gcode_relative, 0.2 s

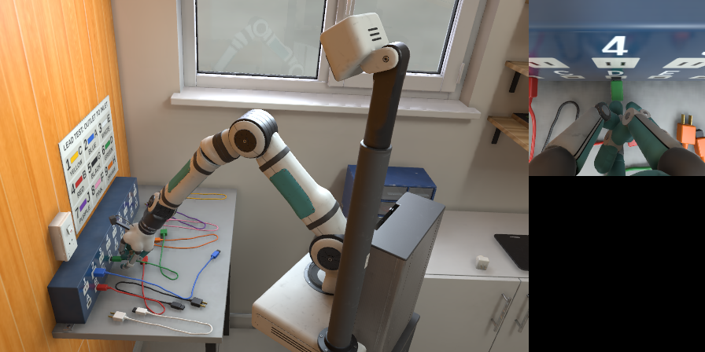R 677 220 35, 43 33 -84, -18 -88 -44, 21, tips 0 24 109, -23 9 81, 13 18 147, 4 -8 128, -22 -7 147. Base. Camera -285 824 944, 51 -71 -48, -80 -60 5

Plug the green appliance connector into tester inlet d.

G91 G1 X0.0 Y0.0 Z0.0 A0.0 B0.0 C0.0 S13.8
M100 (middle) -8.0 -11.4 -11.6
M100 (little) 12.7 4.5 -11.6
